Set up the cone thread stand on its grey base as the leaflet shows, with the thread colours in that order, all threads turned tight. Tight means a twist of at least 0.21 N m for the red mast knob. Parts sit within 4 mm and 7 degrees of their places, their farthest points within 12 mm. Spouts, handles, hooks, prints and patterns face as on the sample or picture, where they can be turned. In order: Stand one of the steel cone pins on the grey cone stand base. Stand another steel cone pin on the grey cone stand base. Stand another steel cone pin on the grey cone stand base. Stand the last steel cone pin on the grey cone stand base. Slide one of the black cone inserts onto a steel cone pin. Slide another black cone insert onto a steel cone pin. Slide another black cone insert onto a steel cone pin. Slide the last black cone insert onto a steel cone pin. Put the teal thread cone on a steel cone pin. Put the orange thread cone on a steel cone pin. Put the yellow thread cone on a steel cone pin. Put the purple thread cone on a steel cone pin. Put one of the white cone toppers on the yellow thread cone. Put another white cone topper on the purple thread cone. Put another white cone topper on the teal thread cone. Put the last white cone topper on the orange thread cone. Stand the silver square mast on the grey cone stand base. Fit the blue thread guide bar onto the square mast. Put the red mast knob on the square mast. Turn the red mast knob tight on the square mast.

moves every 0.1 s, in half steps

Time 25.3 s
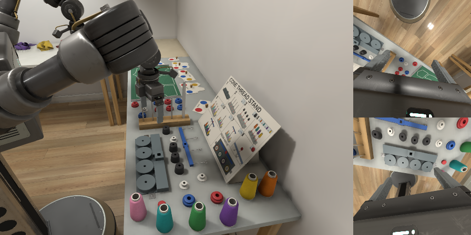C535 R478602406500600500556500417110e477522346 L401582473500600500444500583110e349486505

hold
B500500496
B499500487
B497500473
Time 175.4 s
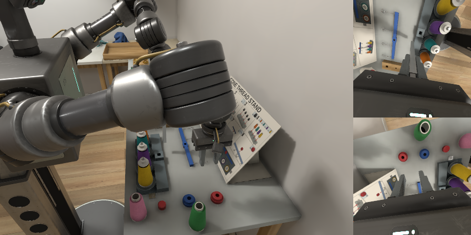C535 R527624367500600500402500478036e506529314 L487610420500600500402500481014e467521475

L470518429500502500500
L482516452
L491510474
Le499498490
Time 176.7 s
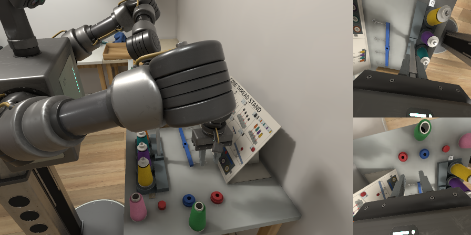C535 R527624367500600500402500478036e506529314 L483616409500600500402500482014e470524465

L499524502
L499530502
L500536500
L502538501
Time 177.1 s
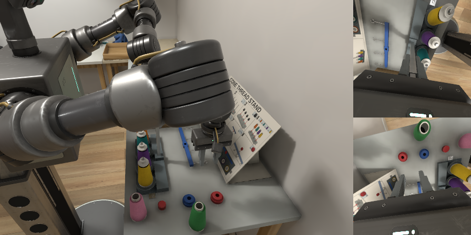C535 R527623367500600500402500478036e506529314 L483620409501600500402501482014e471527465

L502538501
L502538501
L500536500
L500528500
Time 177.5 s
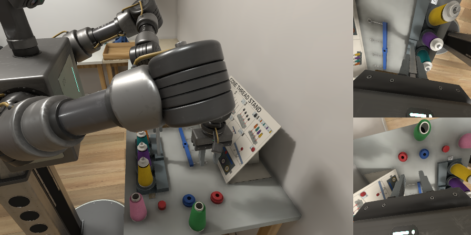C535 R527623367500600500402500478036e506529314 L483624409500600500402500482014e473530464

hold
hold
hold
L501512503
L501502503499500502520
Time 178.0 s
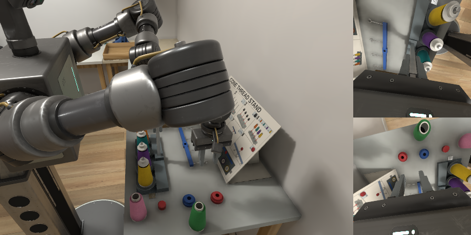C535 R527624367500600500402500478036e506529314 L483624409501600500402501482014e473531464

L501500503
hold
hold
L498496499
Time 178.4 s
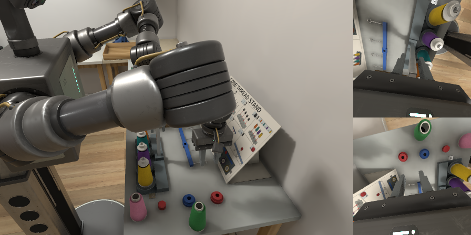C535 R527624367500600500402500478036e506529314 L483624409500600500402500482034e473531465

L498480499
L500458500
L500432500
L500414500
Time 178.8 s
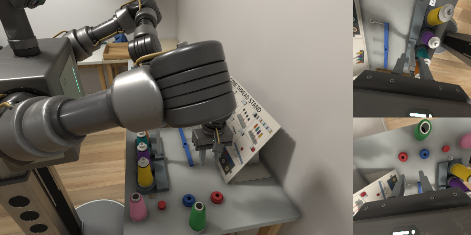C535 R527624367500600500402500478036e506529314 L483617409500600500402500482034e471525466

L500414507
L502430518
L506470541e480474533
L515512561502500501504
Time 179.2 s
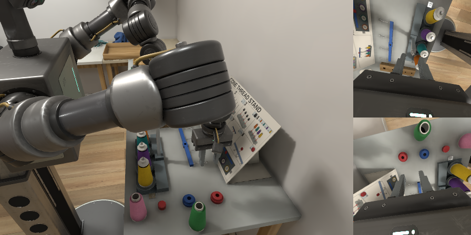C535 R527624367500600500402500478036e506529314 L483603413500600500402500482034e465516470

L524550572
L532572570500500500500
L540586563
L547588548
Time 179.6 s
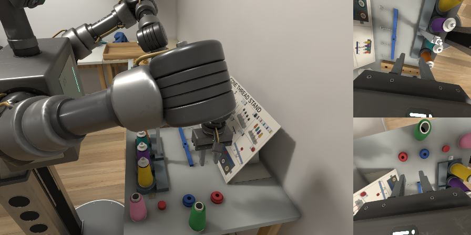C535 R527624367500600500402500478036e506529314 L489616426500600500402500482038e467525480

L555592537
L559590527
L561592517
L562592508
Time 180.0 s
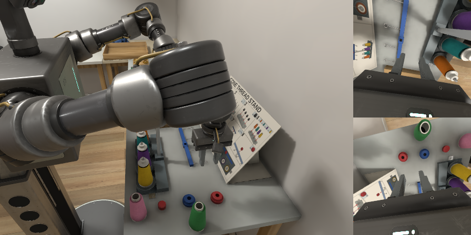C535 R527624367500600500402500478036e506529314 L501634433499600500402499482038e473539481

L560592500
L553586497
L535572495
L518554495
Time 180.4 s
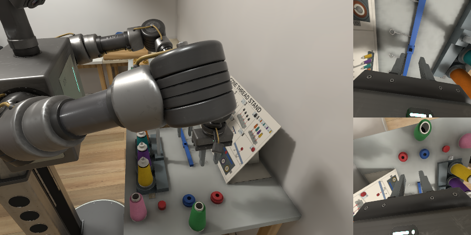C535 R527624367500600500402500478036e506529314 L511652433499600500402499482038e477552475

L506530499
hold
hold
hold
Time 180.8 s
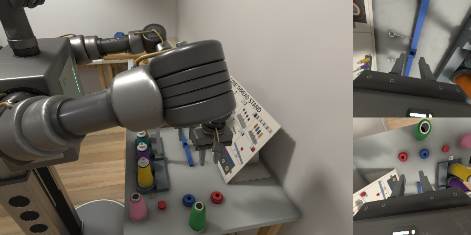C535 R527624367500600500402500478036e506529314 L512656433500600500402500482038e478555474

hold
L501520498
L501540498
L498550499
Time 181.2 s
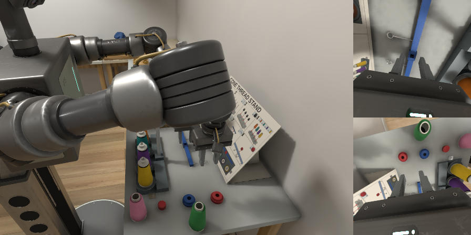C535 R527624367500600500402500478036e506529314 L512661433500600500402500482038e478558473

L500544500
L499526497
hold
L500500500
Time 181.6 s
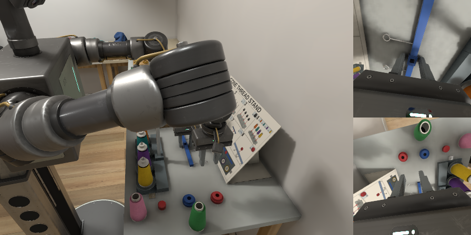C535 R527624367500600500402500478036e506529314 L512665432500600500402500482038e479563472

L499500502500500500462
hold
hold
hold
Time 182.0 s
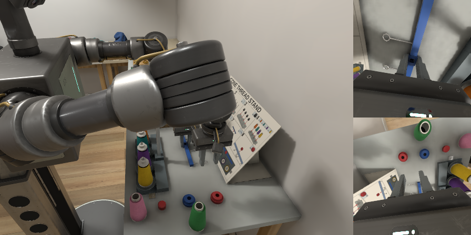C535 R527624367500600500402500478036e506529314 L512665433500600500402500482022e479563472

L500496500
L500480500
L500462500500498500500
L500456500500486500500
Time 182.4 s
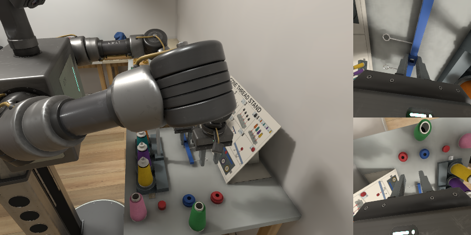C535 R527624367500600500402500478036e506529314 L512661433500600500402500480021e478560473

L498460499500472500500
L496464499500464500500e496476509
L496464499500462500500
L493464500500460500500
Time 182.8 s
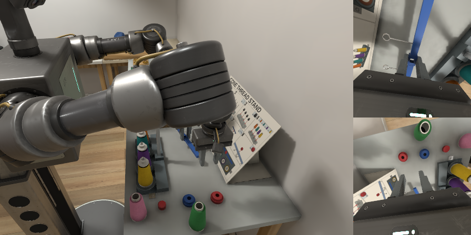C535 R527624367500600500402500478036e506529314 L511653433500600500410500457021e478555475

L493464500500460500500
L491462499500460500500
L490464501500460500500
L488466499500460500500
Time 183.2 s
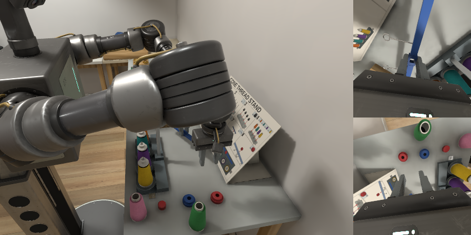C535 R527624367500600500402500478036e506529314 L509646432500600500426500433021e477552477

L488466499500460500500
L487466498500460500500
L484466499502460501500e494472506
L482466498499460502500e492460502
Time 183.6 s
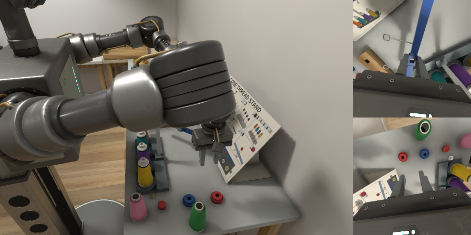C535 R527624367500600500402500478036e506529314 L506639432500600500448500415021e475548480

L484466499500462500500
L482466498500462500500
L482468498500460500500e491468503
L479470498499460502500e490464501
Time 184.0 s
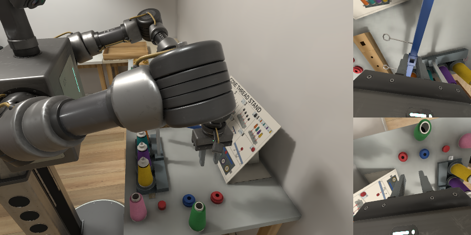C535 R527624367500600500402500478036e506529314 L503633432500600500473500404021e474542481

L479468498500460500500e491470503
L479468495500460500500
L481468497500460500500e491476503
L479470498501460503500e488466499
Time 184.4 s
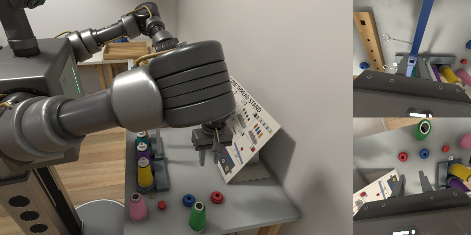C535 R527624367500600500402500478036e506529314 L499626431500600500501500400021e472536482

L478470497502460501500e488468499
L477470494500460500500e491480506
L477470494500460500500e491482506
L476472496500460500500e487466498
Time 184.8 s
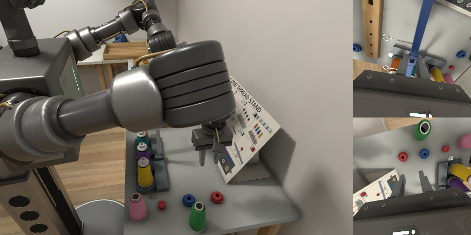C535 R527624367500600500402500478036e506529314 L494620430500600500529500404021e470531482

L476472493500462500500e485462497
L477470492500462500500e488472499
L477472492500460500500e491484503
L476474493499460502500e492486502
